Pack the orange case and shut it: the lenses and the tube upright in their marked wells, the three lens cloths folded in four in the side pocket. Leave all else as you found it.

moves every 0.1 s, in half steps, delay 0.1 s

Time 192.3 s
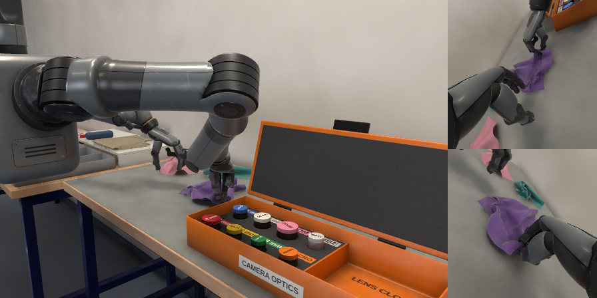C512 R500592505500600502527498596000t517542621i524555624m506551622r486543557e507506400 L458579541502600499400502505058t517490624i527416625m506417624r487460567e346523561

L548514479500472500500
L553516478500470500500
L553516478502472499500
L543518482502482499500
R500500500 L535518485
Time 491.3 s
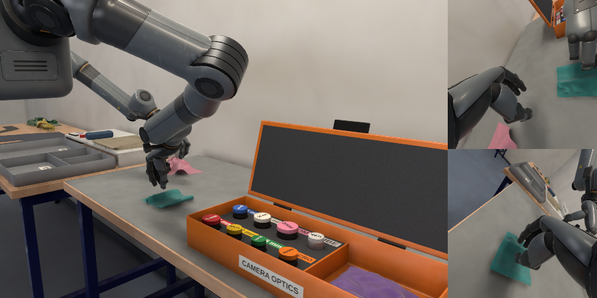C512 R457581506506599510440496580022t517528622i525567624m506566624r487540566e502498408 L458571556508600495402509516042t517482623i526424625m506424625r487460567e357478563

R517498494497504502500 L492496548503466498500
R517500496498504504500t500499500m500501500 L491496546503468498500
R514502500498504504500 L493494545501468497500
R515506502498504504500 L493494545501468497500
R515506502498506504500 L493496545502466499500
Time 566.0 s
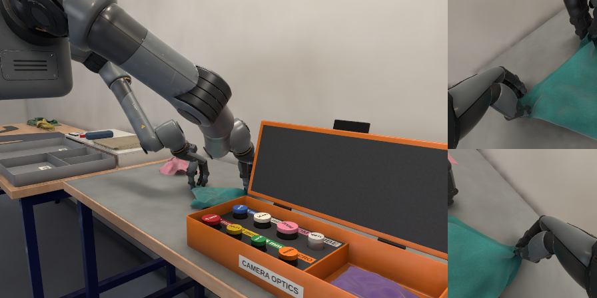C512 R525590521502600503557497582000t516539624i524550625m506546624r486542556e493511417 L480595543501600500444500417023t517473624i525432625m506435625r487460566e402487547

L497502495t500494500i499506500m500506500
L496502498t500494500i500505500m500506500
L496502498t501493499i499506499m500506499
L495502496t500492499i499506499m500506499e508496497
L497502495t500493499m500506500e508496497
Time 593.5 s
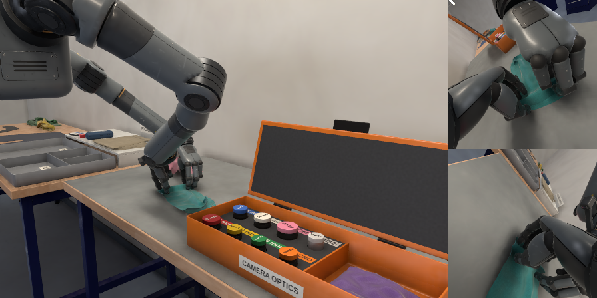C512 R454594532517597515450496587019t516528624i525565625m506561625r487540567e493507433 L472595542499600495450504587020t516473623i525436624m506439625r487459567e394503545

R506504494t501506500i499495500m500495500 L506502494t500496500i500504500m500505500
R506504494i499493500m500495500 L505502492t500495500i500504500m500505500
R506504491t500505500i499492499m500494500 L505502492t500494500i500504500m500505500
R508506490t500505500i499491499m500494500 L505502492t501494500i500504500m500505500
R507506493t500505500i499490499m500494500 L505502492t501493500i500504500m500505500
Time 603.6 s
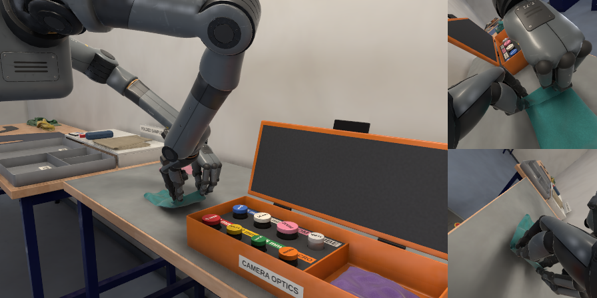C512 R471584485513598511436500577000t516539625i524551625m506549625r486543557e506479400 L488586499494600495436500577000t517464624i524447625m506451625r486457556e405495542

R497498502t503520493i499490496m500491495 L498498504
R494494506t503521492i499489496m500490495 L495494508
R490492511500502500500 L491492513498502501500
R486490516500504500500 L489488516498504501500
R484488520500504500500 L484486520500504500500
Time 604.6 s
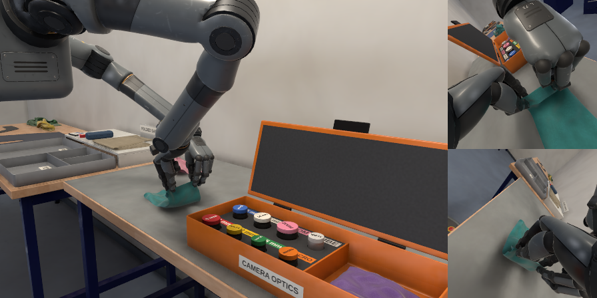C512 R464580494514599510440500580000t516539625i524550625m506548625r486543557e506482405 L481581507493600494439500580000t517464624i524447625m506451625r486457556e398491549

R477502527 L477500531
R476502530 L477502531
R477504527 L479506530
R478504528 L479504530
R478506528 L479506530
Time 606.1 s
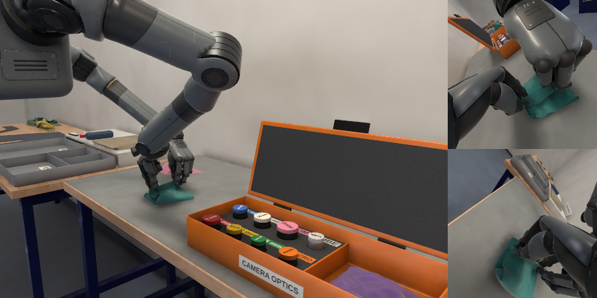C512 R447587516514599510440500580000t516539625i524550625m506548625r486543557e500496428 L464588529493600494440500580000t517464624i524447625m506451625r486457556e383494555

R493524507 L495524510
R501522494 L505520497
R509516485 L510514486
R511510484 L512506485
R509508485 L510504489
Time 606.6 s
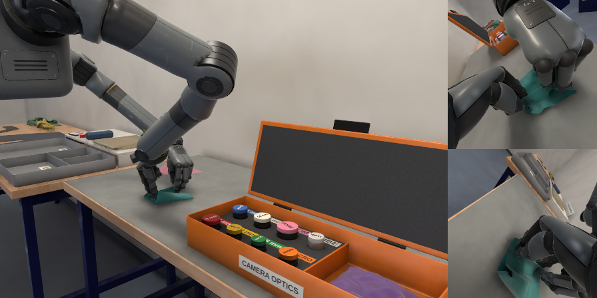C512 R448591516514599510440500580000t516539625i524550625m506548625r486543557e498499427 L464593528493600494440500580000t517464624i524447625m506451625r486457556e384497553

L507502493
hold
R499500498
hold
hold
R497500499t502515494i500496498m500497496r500499501 L499498503t501487495i500504498m500503497r500501502
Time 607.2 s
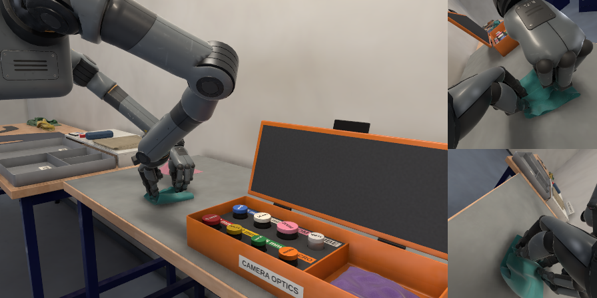C512 R449592515514599510440500580000t516539625i524550625m506548625r486543557e499500426 L465593527493600494440500580000t517464624i524447625m506451625r486457556e385498553

R497500502t501497499i501511501m500513500r500499505 L497498507t500503499i501491501m500488500r500501505
R494498506t501481499i502521501m500524500r500498509 L497498507t500516499i502481500m500477500r500503507
R494498506t501478499i502524500m500522500 L496498505t500520500m500481500r500502507
R497498507i502516500m500517500r500499505 L495498503i501484499m500483500r500501505
R498498504t500492500i501509499 L496500505i501492500m500492500r500500504
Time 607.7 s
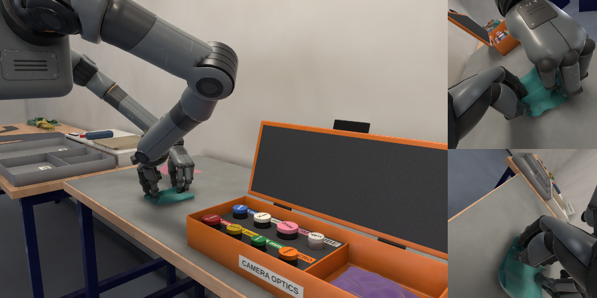C512 R448592516514599510440500580032t517522624i526571626m506571625r487541565e498500428 L465593529493600494439500580032t517478623i526430625m506430625r487460564e384497553

R498498504 L496500505
R496500505 L496498505i500499500r500500501
R497500507 L496498505
R496498505 L496498505
R496498505 L496498505
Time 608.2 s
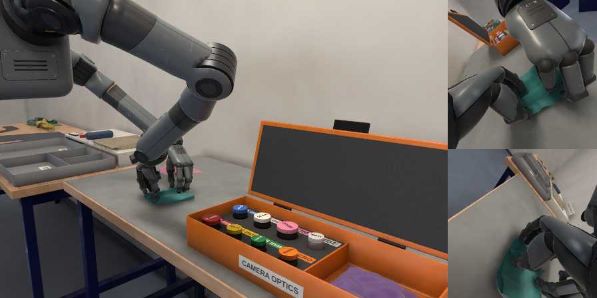C512 R447591517514599510440500580042t517517624i526576625m506576625r487540566e498500429 L464593530493600494440500580043t517483623i526424625m506424625r487460567e383497554

R496498505 L496498505
R496498505 L496500505
R496498505 L496500505
R496500505 L496498505
R496500505 L495498503
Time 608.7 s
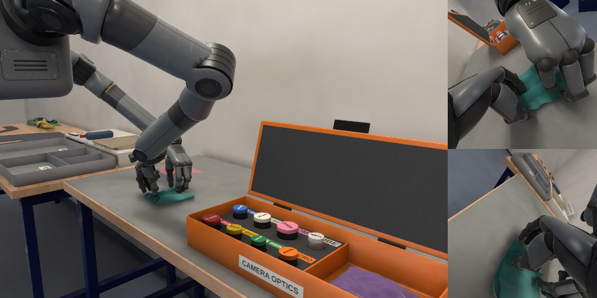C512 R446591519514599510440500580042t517517624i526576625m506576625r487540566e497500430 L463593531493600494439500580043t517483623i526424625m506424625r487460567e382497554

L497498502
R498498501
hold
L500500500
Rt500502500i500498500m500498500
R500494500t500505499m500498499e504492502 L500494500
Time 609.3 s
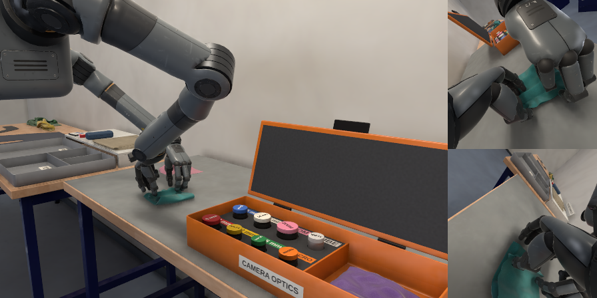C512 R445591519514599510440500580042t517518624i526576625m506576625r487540566e497500431 L462592532493600494440500580043t517483623i526424625m506424625r487460567e382497554

R500486500t500502500i500498500m500498500e507486503 L500484500
R500476500m500499500e508482502 L501474502
R502468499e512476500 L501466502
R504458495e515466497 L500456504
R509452492 L501448509501496497500
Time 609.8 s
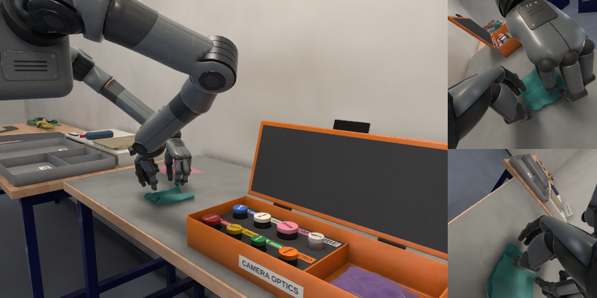C512 R445584519514599510440500580038t517520624i526574625m506574625r487540566e500494431 L462585533493600494439500580043t517483623i526424625m506424625r487460567e380492557

R524462482500502504500 L503456519501488497500
R537478472498504508500 L505470530500482496500
R546490464498504511500 L505482534498480494500
R547496463498504511500 L505486534498478494500
R542500466498504508500 L505490530501480494500
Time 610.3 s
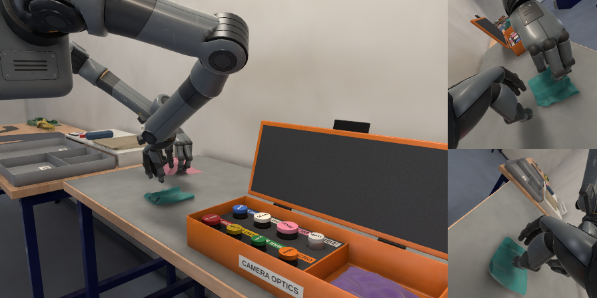C512 R455578511507599509442497582038t517520624i526574625m506574625r487540566e505486422 L464577540499600493428504569043t517483623i526424625m506424625r487460567e374487560

R535500473499504506500 L502492525501484494500
R528500480499502506500 L500492519501488497500
R519500485 L501494516499492498500
R511500491 L503496508499496498500
R502500496
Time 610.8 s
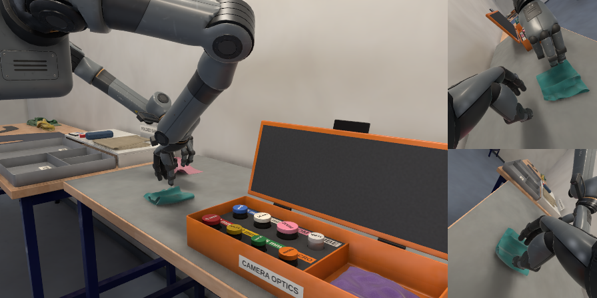C512 R461578506503600508444495583038t517520624i526574625m506574625r487540566e506482417 L464575545502600494422505562043t517483623i526424625m506424625r487460567e371486561

hold
hold
R497500502t500505500i500495500m500495500 L502504492500504500500t500495500i500504500m500505500
R492502505 L504508481501510502500i500505500
R485504507501498497500t500505500i500495500m500495500 L508510469499514503500t500495500m500505500
R480504510502496496500t500505499i500497499m500498499 L513512461498518504500t500496500i500505500m500504500
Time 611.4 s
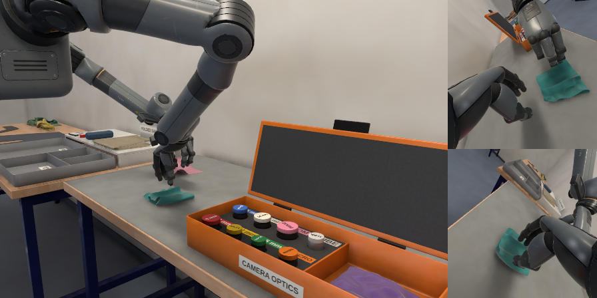C512 R460578507504600508444495583030t517524624i526570625m506570625r487540566e506483418 L465576542501600494424505565035t517479623i526428625m506428625r487460567e373488560

R477504512504496495500t500501500i500498500m500499500 L514516448499522506500t500496500m500503500
R475506513503496493500 L514516444499522506500t499500500i500501500m500501500
R477506512 L510514446499518503500t500494499i500503499m500504499r500500499
R483502511502498496500 L507510455499514503500t499500500i500501500m500501500r500499500
R487502506502498496500 L503508465499510503500t501494499i500503500m500503499r500500499
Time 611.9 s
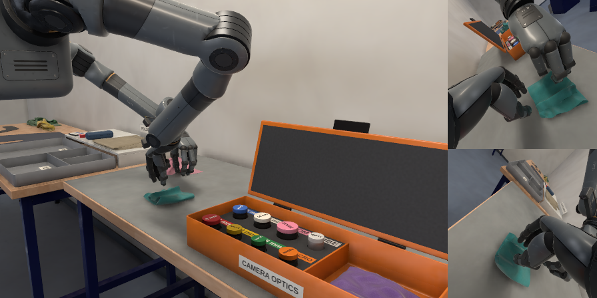C512 R455579510507599510441496581026t517525624i525568625m506568625r487540566e505487420 L468580530496600493436503577028t517476623i525431624m506432625r487460567e382490557

R491502504 L503506475498506501500t500501501i500499501m500499501r500500501
L501502487i500499500m500499500
R498500501
L500500500t500501500m500499500
hold
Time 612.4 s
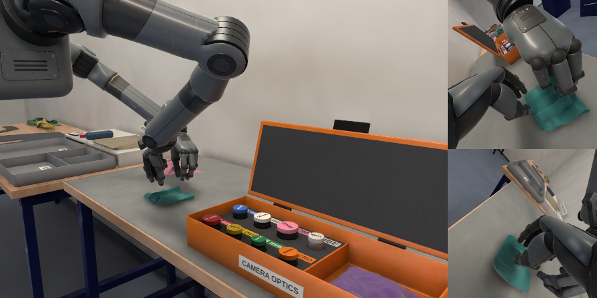C512 R453580511509599511440496580026t517525624i525568625m506568625r487540566e504489421 L469581524495600492440503580026t517475624i525432624m506432624r487460567e384491556

Lr500500499
R500504500 L500502500
R500508500 L500508500
R500512500 L500512500
R500516500 L500516500
R500520500 L499520498
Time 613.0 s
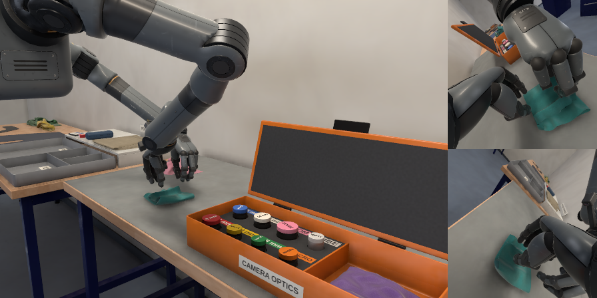C512 R453582511509599511440496580026t517525624i525568625m506568625r487540566e503491421 L469583524495600492440503580026t517475624i525432624m506432625r487460566e385493555

R499524498 L499524498
R499526498 L500526500
R500526500 L500526500
R498524501500498500500 L500526500
R500524500 L500524500
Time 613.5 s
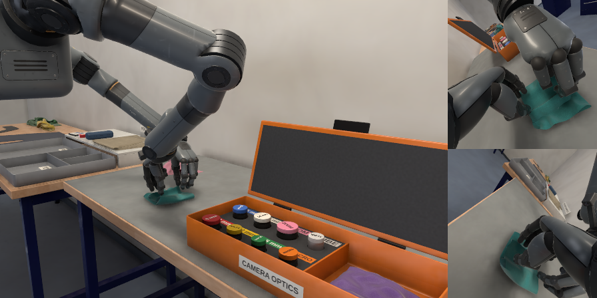C512 R453588511509599511440496580026t517525624i525568625m506568625r487540566e501496421 L469590524495600492440503580026t517475624i525432624m506432625r487460566e386498552

R499524498 L500522500
R500518500 L500518500
R500512500 L500512500
R500510500 L500510500
hold
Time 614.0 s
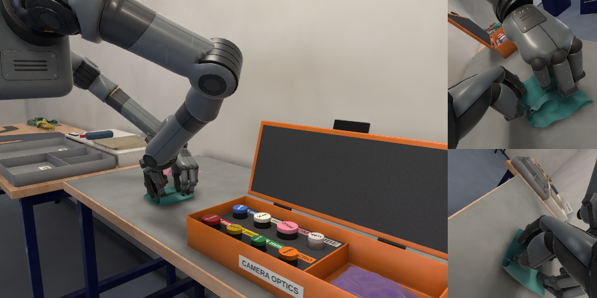C512 R453593511509599511440496580026t517525624i525568625m506568625r487540566e500499422 L469594524495600492440503580026t517474624i525432624m506432625r487460566e387501550

hold
hold
R499502503t500498500i500503500m500503500 L497502502t500504500i500497500m500497500
R498500504t500492500i501509500m500509500 L496502505t500510500i501492500m500491500
R496500505t500488500i501512500m500515500 L494502506t500516500i501489500m500488500
R494500506t500488500m500511500 L494502506501500502500t500517500m500491500
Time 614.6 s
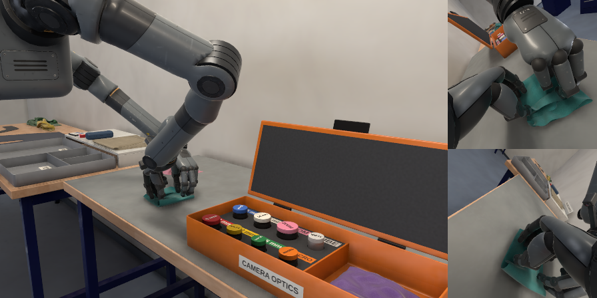C512 R452594511509599511440496580036t517521624i526573625m506574625r487540566e500499422 L468595525495600492440503580035t517478623i526427624m506427625r487460566e387501551

R495500508m500504500 L495502508t500515499
R497500507 L495502508
R497500507 L494502509t499507500
R496500505499500498500 L494502506t499503500i500501500m500501500
Rt500501500 Lt500492501i500504500m500504500r500500499
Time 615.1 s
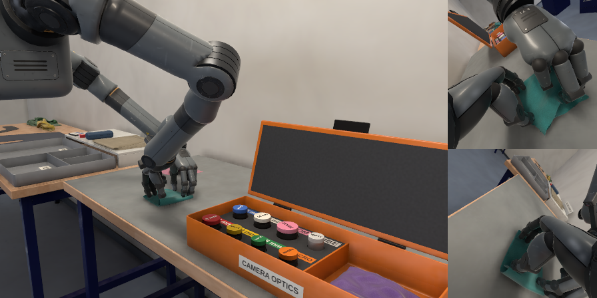C512 R451594513509599511440497580052t517512624i527580625m506580625r487540566e499500424 L467595526494600493440502580055t517492623i527420624m506420625r487460566e386500551

R497500502 Lt501484500i499507500m500507499r500500497
R498500501t500502500 L498502501t501481499i499508499m500508498
Lt501487499m500506499r500500497
Lt500494499i500505500m500504500r500500497
Lt500499500r500500497
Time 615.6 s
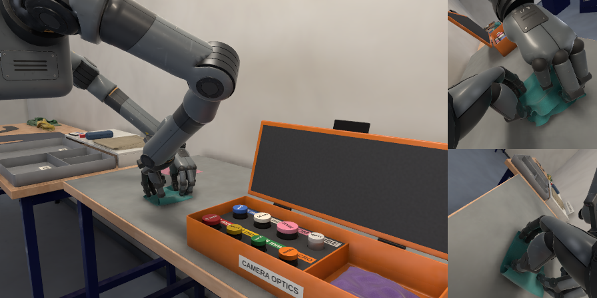C512 R451594513510599511440497580051t517513624i527580625m506580625r487540566e499500424 L467595527494600493440502580029t518475623i526429624m506429623r487460563e386500551

Lt499501500m500502500r500500497
R500494500 L500494500m500502500r500499498
R500486500 L500486500t500502501i500501500m500502501
R500482500 L501482502t500502501m500501501r500499501
R500484500 L501482502t500503501i500496500m500496501r500501506
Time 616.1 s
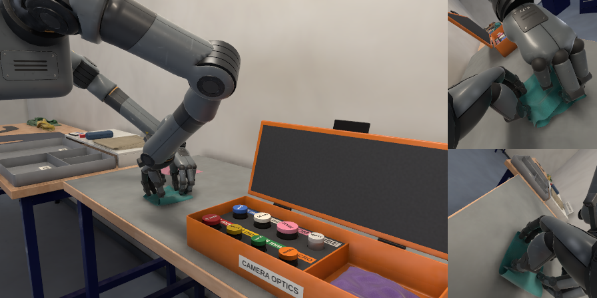C512 R451592513510599511440497580050t517513624i527580625m506580625r487540566e500498424 L467593527494600493440502580028t517476623i525432624m506432624r487459559e385499552

R500490500 L500488500t500508500i501490500m500490500r500501506
Lt500510500i501489500m500489500r500501505
Lt500508500m500492500
hold
hold
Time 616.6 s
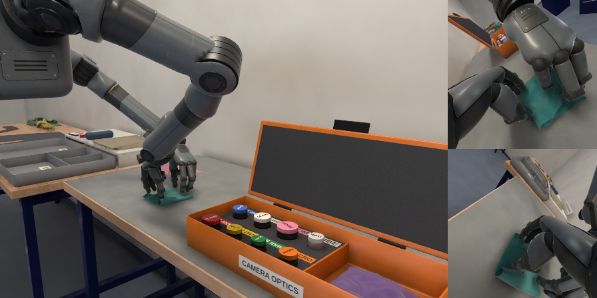C512 R451590513510599511440497580050t517513624i527580625m506580625r487540566e500497424 L467591527494600493440502580049t517486623i526421624m506421625r487460566e385498553

R499496498t500504500i500495500m500495500 L500490500t500497500m500501500
R499492498t500505500 L501480502t500492499i500502500m500503499
R500486500i500495500m500495500 L502468503t500497500m500502500
R500480500t500501500i500499500m500499500e508482505 L502460506502496499500t500497500m500502500
R502472499t500507499i500496499m500497499r500500499e509474503 L499462524501486497500t501492499i500505500m500504500r500499498
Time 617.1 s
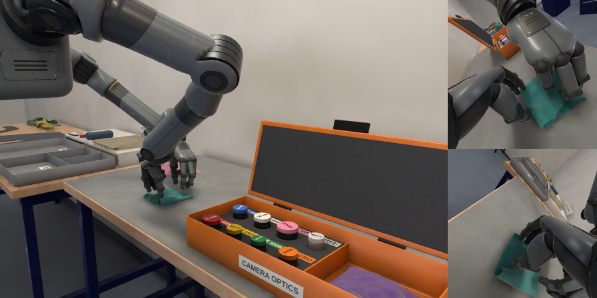C512 R451589513510599511440497580042t517517624i526575625m506576625r487540566e501496424 L467588527494600493440502580043t517481623i526422624m506422624r487460566e384495554

R504468500499502503500t500501500i500498500m500499500r500500501e510472501 L493470540501476497500t500499500i500501500m500501500r500500501
R508470497t500507499i500496499m500496499r500500499 L490480551502470496500t500503500i500501500r500500501
R511478495498502504500t500499500i500501500m500500501r500500501 L490486554502468496500
R522486493497504507500 L488488555502466496500
R527494490495506508500 L490488554502466496500
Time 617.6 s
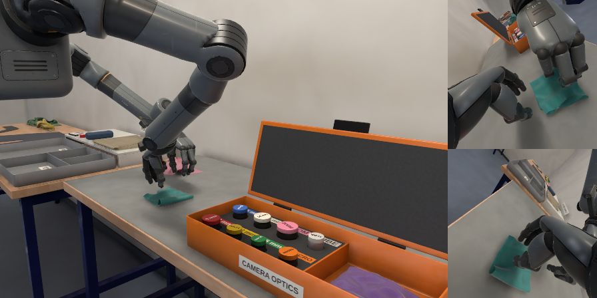C512 R453581513507599510441496581034t517522623i526572624m506573624r487540566e504488423 L465580539499600494422503563042t517482623i526424624m506424624r487460567e373488560

R533500488497506509500m500501500 L490490551504468495500
R535502487495506510500 L490490551504468495500
R531504489495506508500 L490490547502472496500
R526502493497504507500 L493492538501478497500
R519502493497504507500 L495494529502482499500
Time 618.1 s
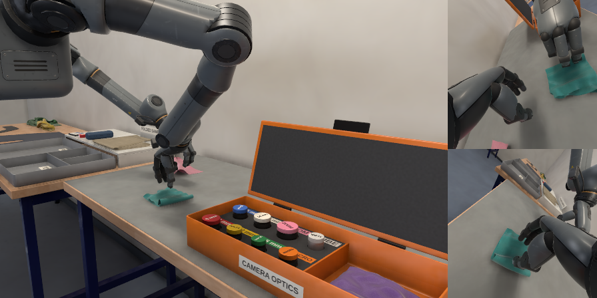C512 R460581510500600506445495584037t517520623i526573624m506574625r487540567e505483422 L463577552504600497408505540042t517483623i526424624m506424624r487460567e366485562

R514502496 L496496519502488499500
R508500497 L498496508502494499500
hold
R499500498
hold
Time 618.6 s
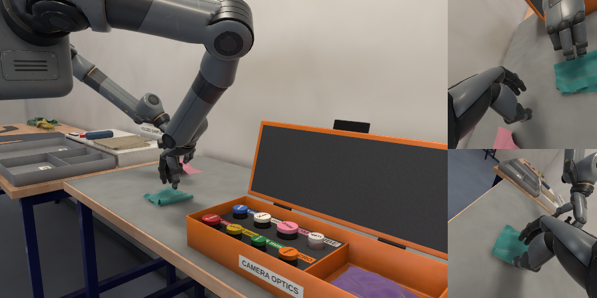C512 R463581509497600505447494585037t517520623i526573624m506574625r487540567e506480422 L462576556505600498405505531042t517483623i526424624m506424624r487460567e364483562

hold
R500504500
R498506501 L500500500
R499510503500498500500
R499514506
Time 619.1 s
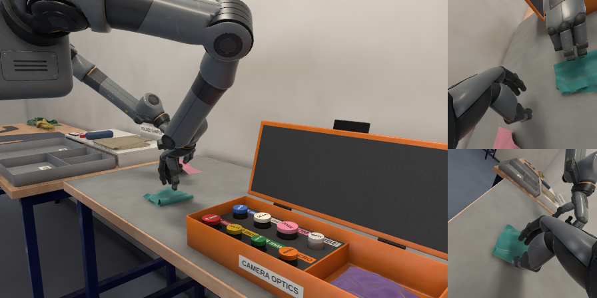C512 R463582509497600505447495585037t517520623i526573624m506574625r487540567e506481423 L462576556505600498405505531042t517483623i526424624m506424624r487460567e364484562

R499518506500498500500
R498522504500496500500
R498522504
R498522504500498500500 L500500500
R499522503
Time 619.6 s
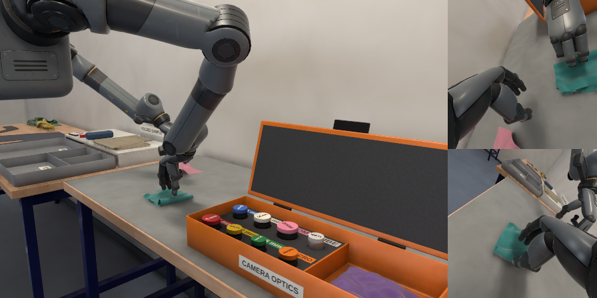C512 R463588510497600505445495583037t517520623i526573624m506574625r487540567e504484426 L462576556505600498405505531042t517483623i526424624m506424624r487460567e364484562

R498524501
R500520500
R500516500
R500512500
R500510500
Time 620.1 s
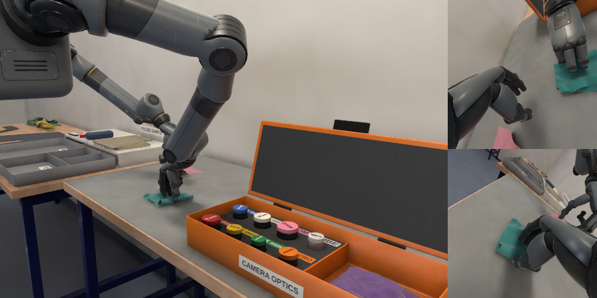C512 R463593510497600504445495583037t517520623i526573624m506574625r487540567e503488427 L462577556505600498405505531042t517483623i526424624m506424624r487460567e364484562

R500504500
hold
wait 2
R500502500
hold
R500502500
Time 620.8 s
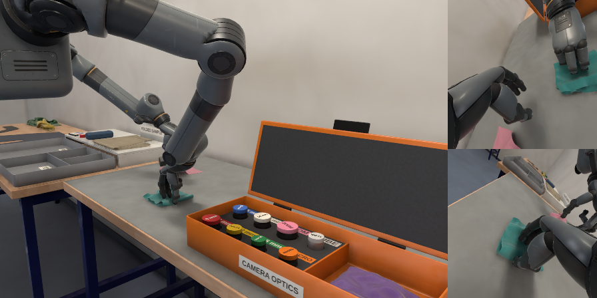C512 R463594510497600504445495583038t517520623i526573624m506574625r487540567e503489427 L462576556505600498405505531042t517483623i526424624m506424624r487460567e364484562

hold
hold
R500504500
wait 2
R498504501t500503501i500498501m500497500
R498504504t500505500i500496500m500495499
R496506505i500495500m500495500
R497506507t500507500i499494500m500495500
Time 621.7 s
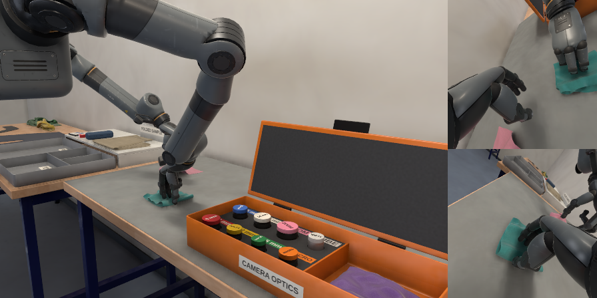C512 R462594511498600504445495583035t517519624i526570625m506570624r487540567e503489428 L462576556505600498405505531042t517483623i526424624m506424624r487460567e364484562

R495506508m500496500
R494506509501498502500i500495500m500495500
R494506509t500510499i499494500m500495500
R494506509t500512499i499494500m500495500
R495506508i499494500m500495500
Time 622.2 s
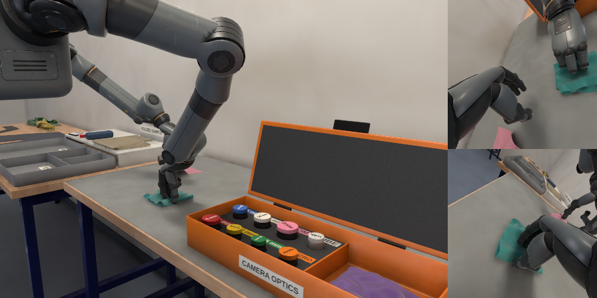C512 R461594512498600503444496583028t516518625i525562625m506563625r487540567e502488430 L462576556505600498405505531042t517483623i526424624m506424624r487460567e364484562

R494506509t500512499i499494500m500495500
R494506509t501511499i499494500m500495500
R494506509t501512499i499494500m500495500
R494506509t501512499i499493500m500495500
R494506509t501511499i499493499m500495500
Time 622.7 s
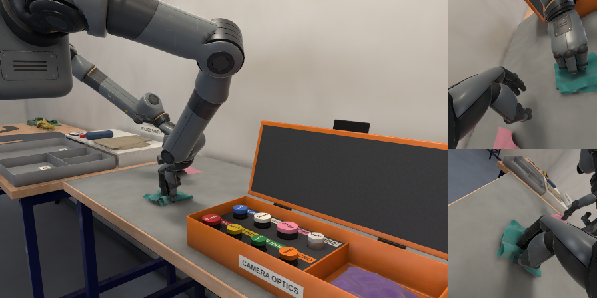C512 R461594514498600504444496583013t516525625i524553625m506556625r487540567e502489431 L462576556505600498405505531042t517483623i526424624m506424624r487460567e364484562

Rt501511499m500495500
Rt501512499i500496499m500495500
Rt501508498m500494499
Rt502512498i500497499m500497499r500500499
Rt502517496i500495498m500495498r500500497
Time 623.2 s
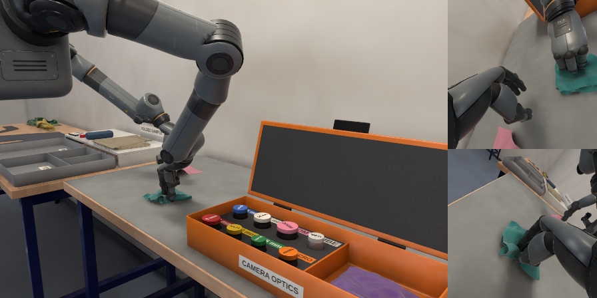C512 R460594514497600504444495583005t516528625i524549624m506550625r487540567e501489431 L462576556505600498405505531042t517483623i526424624m506424624r487460567e364484562

Rt502522494i499492497m500494496
Rt503525492i499490496m500492495r500500497
R500506500r500500497
Rm500492496r500500497
Rr500500497
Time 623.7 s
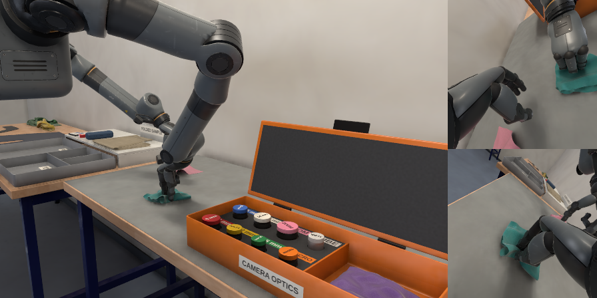C512 R460594514497600504444495583002t515531625i524548624m506549624r487540562e502489431 L462576556505600498405505531042t517483623i526424624m506424624r487460567e364484562

Rr500500497
hold
Rr500501497
hold
R500504500
